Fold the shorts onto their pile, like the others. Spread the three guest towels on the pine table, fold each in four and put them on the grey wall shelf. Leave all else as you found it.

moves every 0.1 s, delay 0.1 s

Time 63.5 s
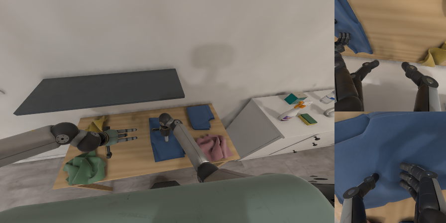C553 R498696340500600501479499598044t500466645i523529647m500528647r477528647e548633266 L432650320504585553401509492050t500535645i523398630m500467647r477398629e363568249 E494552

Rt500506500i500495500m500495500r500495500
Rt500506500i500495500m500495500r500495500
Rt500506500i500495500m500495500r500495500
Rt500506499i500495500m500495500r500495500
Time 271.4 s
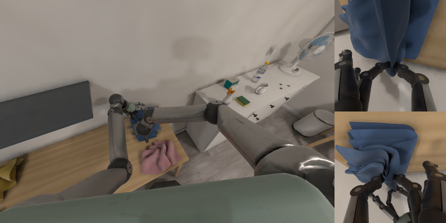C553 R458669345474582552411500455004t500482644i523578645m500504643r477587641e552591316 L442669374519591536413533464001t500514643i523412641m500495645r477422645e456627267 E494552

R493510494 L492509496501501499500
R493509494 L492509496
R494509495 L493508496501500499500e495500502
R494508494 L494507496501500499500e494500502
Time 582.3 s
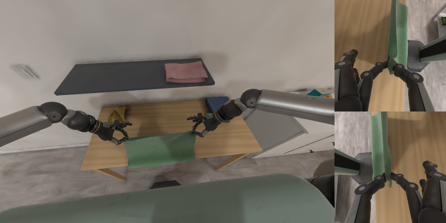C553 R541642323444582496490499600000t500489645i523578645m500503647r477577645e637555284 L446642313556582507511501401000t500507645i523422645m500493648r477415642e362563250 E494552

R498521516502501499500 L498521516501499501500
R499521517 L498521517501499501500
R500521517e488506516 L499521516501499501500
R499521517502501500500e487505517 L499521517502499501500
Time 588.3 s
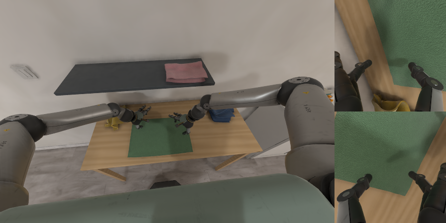C553 R523671345469594514441469575083t500449645i523603629m500549647r477601630e606561314 L458676364521587545468549419083t500551645i523397629m500450647r477398629e390578287 E494552

R487499480505488494500 L515499499503512510500e517496515
R487500480505488493500 L515499500503512510500
R487500480505488493500e476495512 L515498500503512511500
R486500480505487493500e475495512 L514499500503512511500
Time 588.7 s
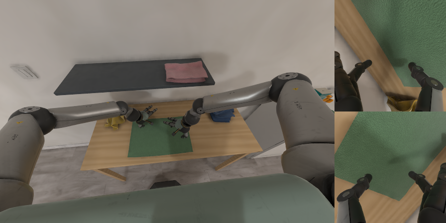C553 R518671336475595516426470560083t500449645i523603629m500549647r477601630e599560318 L465676365515588545446546429083t500551645i523397629m500450647r477398629e396576294 E494552

R486500481505487493500 L514499500503511511500
R486500481505488493500 L514500500503511511500
R486500483505488494500 L515499500503512510500
R486501483504488494500 L514498500503512510500
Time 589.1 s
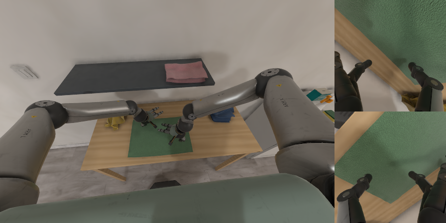C553 R512672328481596520413475542083t500449645i523603629m500549647r477601630e588559322 L471676365509588547428538442083t500551645i523397629m500450647r477398629e405575299 E494552

R486502483504488493500 L514499500503512511500
R485502484505488493500 L514499500503511511500
R485502485505487493500e464500506 L514499500503511511500
R485502486505487493500e462500504 L514499500503512511500
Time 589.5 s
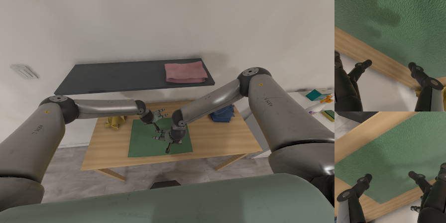C553 R506673321487596523404481523083t500449645i523603629m500549647r477601631e575560325 L477676365503587549413527458083t500551645i523397629m500450647r477398629e413573304 E494552

R485502487505488493500r500502498 L514499500503512511500
R485503487505488494500 L514500500503512510500
R485503488505488494500 L513499500503511510500e523496507
R486504490505489494500 L511499500502510510500e522496506
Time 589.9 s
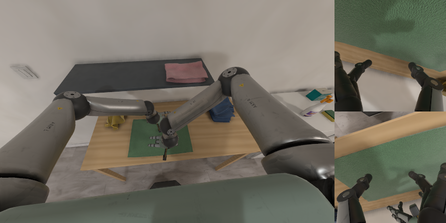C553 R499674316491595529401490503083t500449645i523603629m500550647r477601631e559560326 L483676366499585553404513476083t500551645i523397629m500450647r477398629e423572307 E494552

R488503491504490495500 L510499500502509508500e519498504
R491502494503493496500 L508500499502507506500
R494502496502496497500 L506499499501505504500
R497501497501498498500r500503497 L503499499501502502500
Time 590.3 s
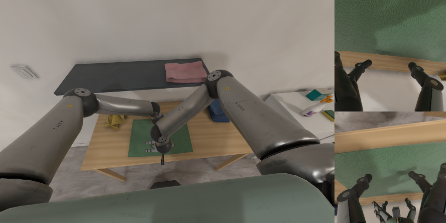C553 R495676313494594533401497489083t500449645i523603629m500550647r477601631e547562325 L488676366496583555401503489083t500551645i523397629m500450647r477398629e430570309 E494552

L501499499
hold
hold
R500501499 L500501499499500500500
R500503499 L500503499498500500500
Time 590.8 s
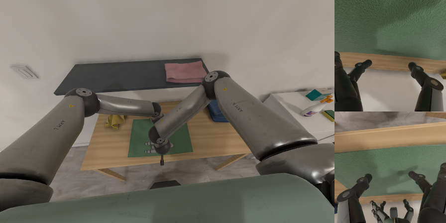C553 R494676313495594534401499488083t500449645i523603629m500550647r477601631e545563324 L488676367496583556401502490083t500551645i523397629m500450647r477398629e431570309 E494552

R500506498 L500506499497500500500
R500508498499500500500 L500508499496500500500
R500510498 L501510499496500500500
R501511498499500500500 L500511499495500499500
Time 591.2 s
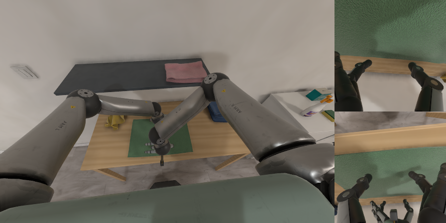C553 R494679313495594533401499488083t500449645i523603629m500550647r477601631e545565324 L488679366496585552401501490083t500551645i523397629m500450647r477398629e432572309 E494552

R501511498 L500511499495500499500
R501512498499500500500e506512499 L500511499495500500500
R500511498e508515498 L501510499495500500500
R500509498499500500500e507513498 L500509500496500500500
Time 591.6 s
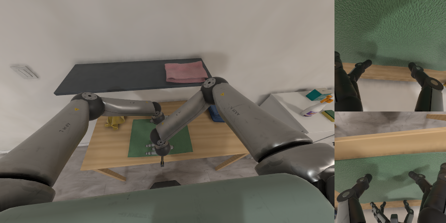C553 R494684312495595532401499489083t500449645i523603629m500550647r477601631e546569323 L488684366496589546401501489083t500551645i523397629m500450647r477398629e434575309 E494552

R501506499e506508499 L500507500497500500500
R500504499 L500505499498500500500
R500502499
L499503498499500500500
